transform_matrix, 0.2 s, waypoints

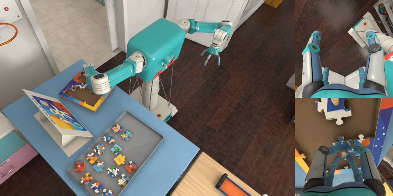R -167 -480 46, -1 0 -100, 62 78 -1, 23, tips 0 -19 123, 19 0 123, 0 18 123, -19 0 123. L 368 205 211, 0 0 -100, 0 -100 0, 126, tips 0 73 123, 73 0 123, 0 -73 123, -73 0 123. Base. Camera 696 -984 1277, -34 47 -82, 76 64 5
right matrix: -0.782 0.623 -0.010 -0.167 0.623 0.782 -0.003 -0.480 0.006 -0.009 -1.000 0.046; gripper: 0.023; thumb: 0.000 -0.019 0.123; index: 0.019 0.000 0.123; middle: 0.000 0.018 0.123; ring: -0.019 0.000 0.123
left matrix: 1.000 0.000 -0.002 0.368 0.000 -1.000 0.000 0.205 -0.002 0.000 -1.000 0.211; gripper: 0.126; thumb: 0.000 0.073 0.123; index: 0.073 0.000 0.123; middle: 0.000 -0.073 0.123; ring: -0.073 0.000 0.123
base: 0.000 0.000 0.000

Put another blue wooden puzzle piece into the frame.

right matrix: -0.782 0.623 -0.009 -0.167 0.623 0.782 -0.003 -0.481 0.005 -0.008 -1.000 0.060; gripper: 0.025; thumb: 0.000 -0.020 0.123; index: 0.021 0.000 0.123; middle: 0.000 0.020 0.123; ring: -0.020 0.000 0.123
left matrix: 1.000 0.000 -0.001 0.368 0.000 -1.000 0.000 0.205 -0.001 0.000 -1.000 0.211
